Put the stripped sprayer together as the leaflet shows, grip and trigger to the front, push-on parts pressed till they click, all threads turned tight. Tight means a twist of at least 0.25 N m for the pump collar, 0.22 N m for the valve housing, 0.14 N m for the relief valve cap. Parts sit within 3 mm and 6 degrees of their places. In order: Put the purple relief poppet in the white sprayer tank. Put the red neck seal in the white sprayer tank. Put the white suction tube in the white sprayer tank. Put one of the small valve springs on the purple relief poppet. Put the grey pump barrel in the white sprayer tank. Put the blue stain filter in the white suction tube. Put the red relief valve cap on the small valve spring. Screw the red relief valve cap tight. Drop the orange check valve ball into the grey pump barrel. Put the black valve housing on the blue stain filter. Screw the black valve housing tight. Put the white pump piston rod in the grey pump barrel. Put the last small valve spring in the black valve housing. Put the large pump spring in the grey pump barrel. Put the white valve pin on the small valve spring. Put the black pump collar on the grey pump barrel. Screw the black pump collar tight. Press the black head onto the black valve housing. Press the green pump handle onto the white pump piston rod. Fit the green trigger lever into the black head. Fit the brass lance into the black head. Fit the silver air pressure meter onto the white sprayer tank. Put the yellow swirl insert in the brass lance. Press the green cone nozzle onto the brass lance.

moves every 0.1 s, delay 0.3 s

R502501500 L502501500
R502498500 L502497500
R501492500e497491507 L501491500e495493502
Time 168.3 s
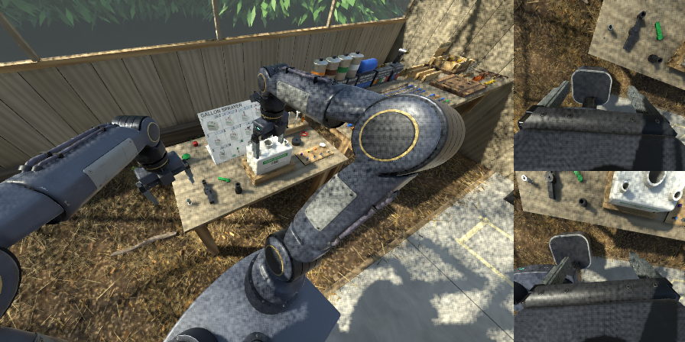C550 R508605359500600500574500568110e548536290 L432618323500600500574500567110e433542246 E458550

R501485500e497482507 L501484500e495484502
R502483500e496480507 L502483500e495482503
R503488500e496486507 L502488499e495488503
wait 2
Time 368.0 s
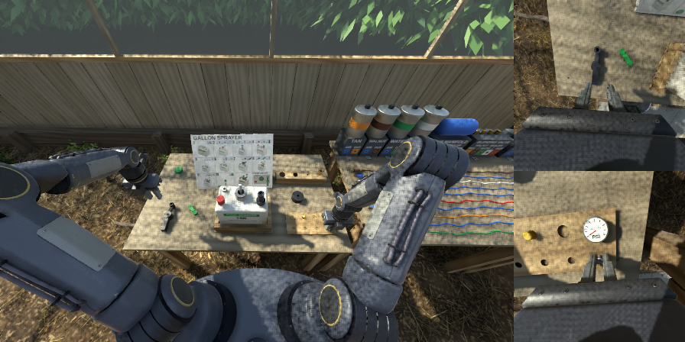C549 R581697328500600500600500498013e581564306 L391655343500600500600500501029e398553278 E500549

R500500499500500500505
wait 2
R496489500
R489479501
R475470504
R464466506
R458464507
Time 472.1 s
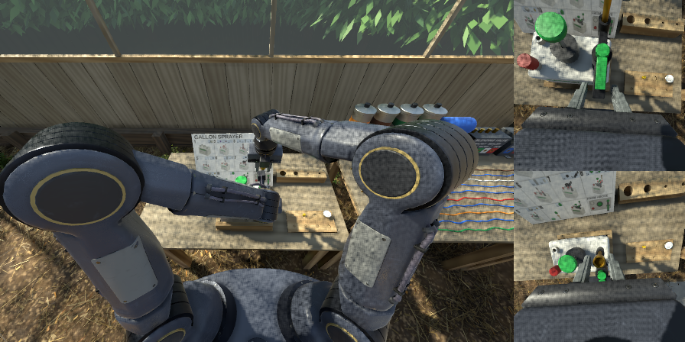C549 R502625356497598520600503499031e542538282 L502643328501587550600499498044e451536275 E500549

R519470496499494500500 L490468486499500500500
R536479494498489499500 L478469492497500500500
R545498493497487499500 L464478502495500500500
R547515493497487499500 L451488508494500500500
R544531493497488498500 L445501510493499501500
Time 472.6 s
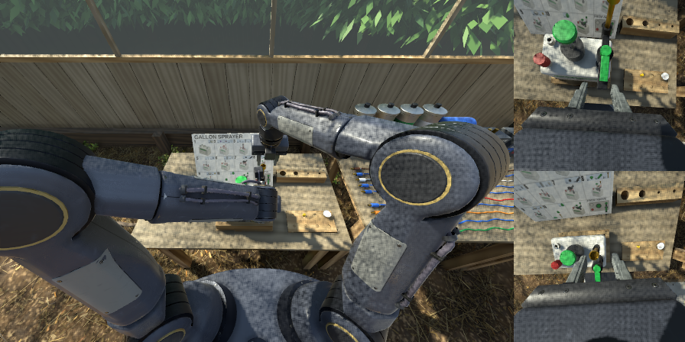C549 R508615355496598519600503504054e546537279 L499633324501587549600499498044e444534270 E500549

R539539494497488498500 L445511510492499501500
R537542494497489498500 L446515510492500500500
R537542494498489498500 L445516510493500500500
R537542494498489498500 L445516509493500501500
R538543494498489498500e506508516 L444516510493500501500
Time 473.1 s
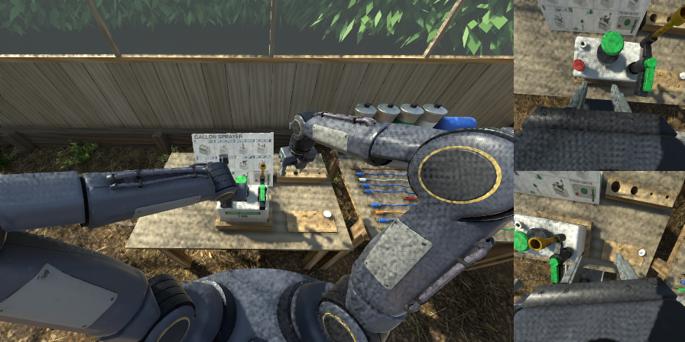C549 R530627352495599512596502527060e558537277 L473631328501593538600499499044e426535260 E500549

R538544494498489498500e506510519 L445515511493500501500
R537542494498489498500 L446515510493500501500
R538543494498489498500 L445515510492500501500
R537541494498489498500 L446515510492500500500
R538542494498489498500 L444516510493500500500
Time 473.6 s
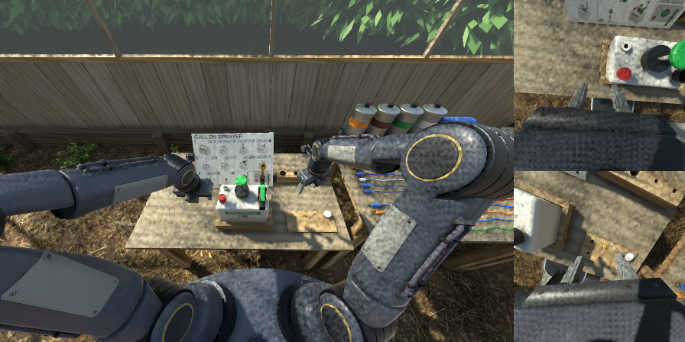C549 R550650349496600507589500546060e562541285 L444640334501597525600499500044e421536260 E500549

R537542494498489498500 L445515510493500501500
R537542495498489498500 L447514510493500501500
R537541495498490498500 L446515510493500501500
R531535495499493499500 L445516509493500501500
R524527496500496499500 L448514509493500500500
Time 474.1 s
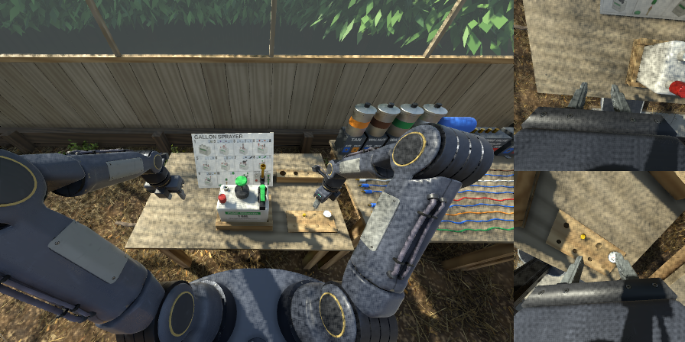C549 R570673347499600502578500563060e570550297 L414648340501599511600499500044e418540271 E500549

R514515497500498500500 L467508505
R506505499 L489503501
L500499499500500501500
R500500499
hold
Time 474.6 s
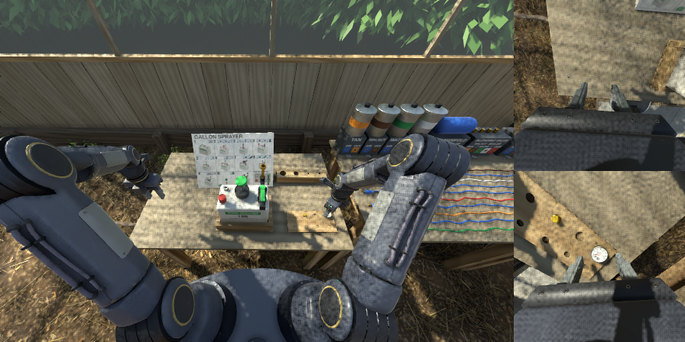C549 R583688345499600500571500570060e579561305 L391655344501600501600499500044e412548284 E500549

hold
hold
R500511498500500499500
R500522498
R500523499
R501517499
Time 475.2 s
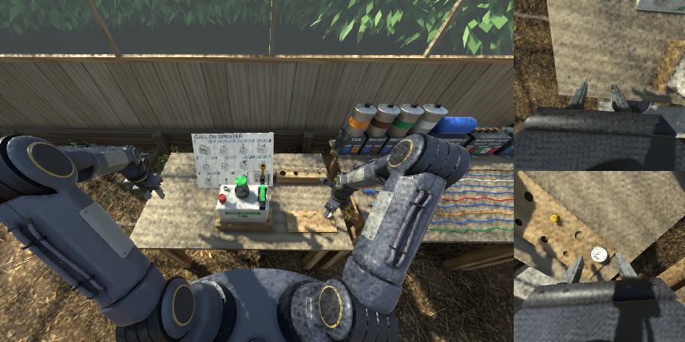C549 R583688345500600500571500570060e579562305 L392655344500600500600500500044e412548285 E500549

R501508498
hold
hold
R500500500500500500460
R500500500500500500460
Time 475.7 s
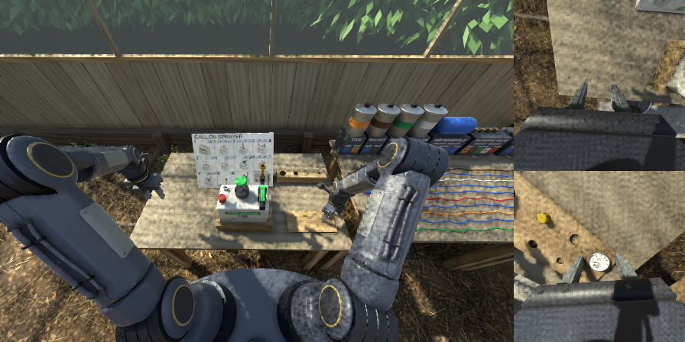C549 R583697344500600500571500570060e579568310 L392655344500600500600500500044e412548285 E500549

R500499499500500500460
R500499499
R500499499500500500460
R500500500500500500460
hold
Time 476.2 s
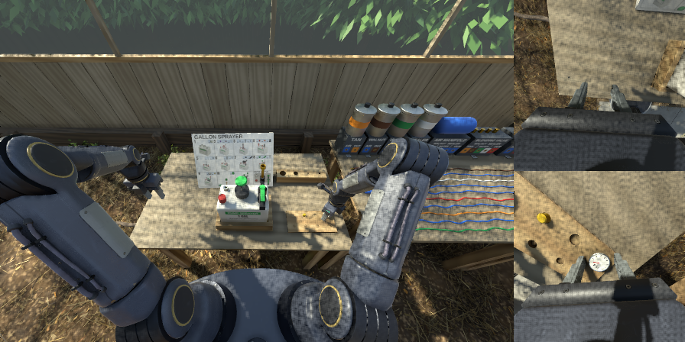C549 R583697344500600500571500570047e579568311 L392655344500600500600500500044e412548285 E500549

hold
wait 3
R496488500
R490476500
R477464502
R468459503
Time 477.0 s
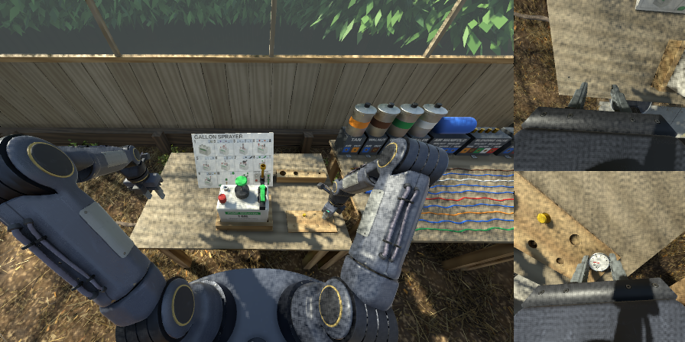C549 R583697345500600500571500570036e579568311 L392655344500600500600500500044e412548285 E500549

R463457504
R462455504
R462455504
R464457503
R464457504
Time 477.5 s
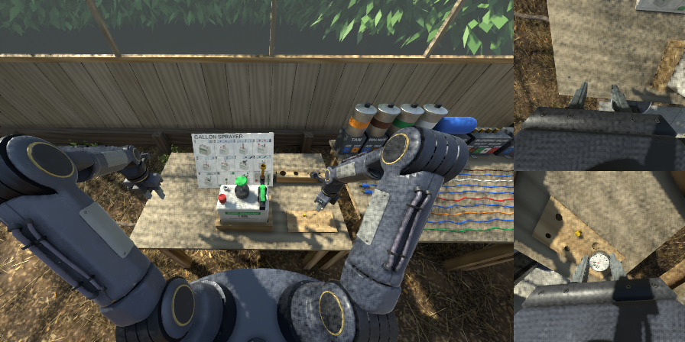C549 R568677347501600500571499570036e571556303 L392655344500600500600500500044e412548285 E500549

R463456504
R463457504
R464457504
R464457505
R463457504
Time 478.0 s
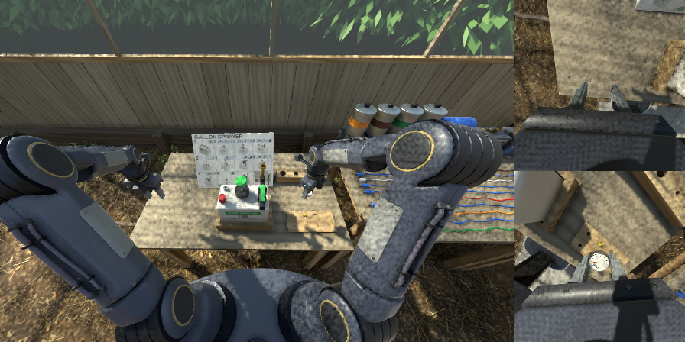C549 R549654349501600500571500570036e562545292 L392655344500600500600500500044e412548285 E500549

R463456504e484495493
R464457504500501500500
R463457504
R462457504
R459462504
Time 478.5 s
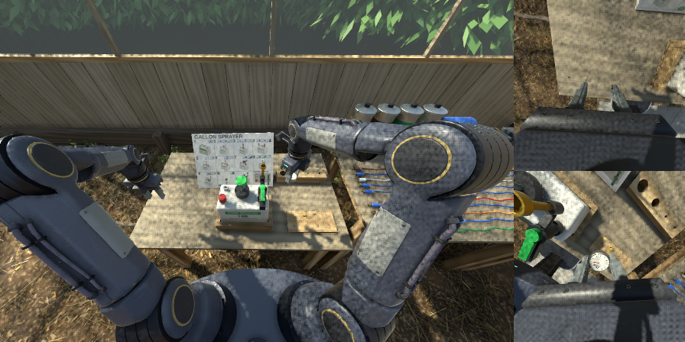C549 R529631352501600500571500570036e556540285 L392655344500600500600500500044e412548285 E500549

R455469505
R451483506
R447496507
R447510506
R449520506
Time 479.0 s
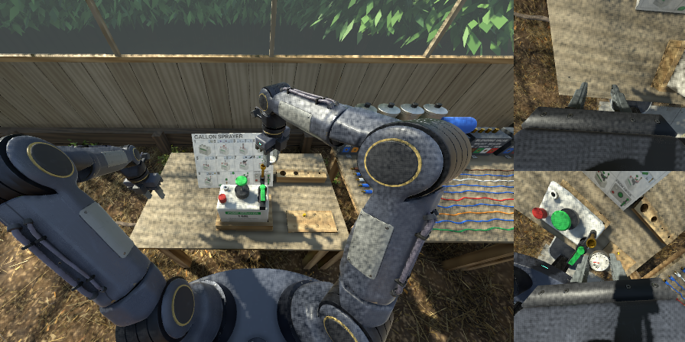C549 R507611355501600500572499570036e546540287 L392655344500600500600500500044e412548285 E500549

R451528505
R455532505
R459537505
R463541504
R469546503
